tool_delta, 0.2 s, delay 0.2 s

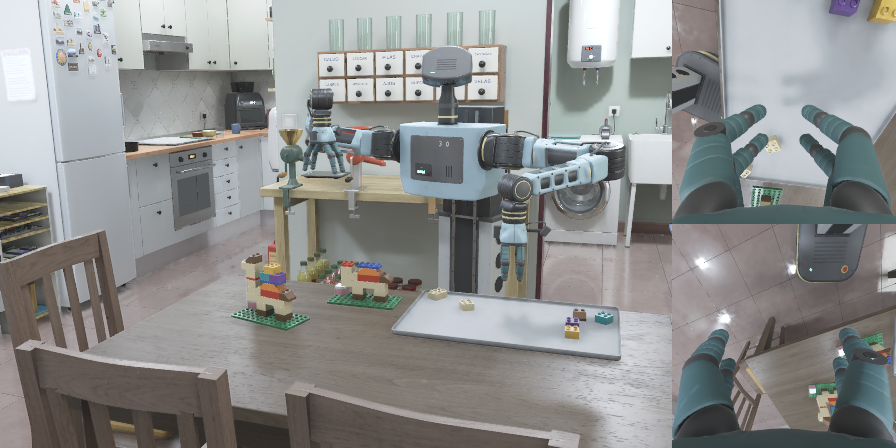R -47 275 2185, 0 100 0, 74 0 -67, 112, tips 19 -66 131, 19 66 131, -19 66 131, -19 -66 131. L 440 493 1671, -1 100 0, -19 0 -98, 36, tips 19 26 131, 19 -26 131, -19 -26 131, -19 26 131. Camera 609, 0 21 98, 100 2 0

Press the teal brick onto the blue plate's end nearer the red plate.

R500500500500500500500t500500500i500500500m500500500r500500500 L629517518500501496501t500501500i500499500m500499500r500501500
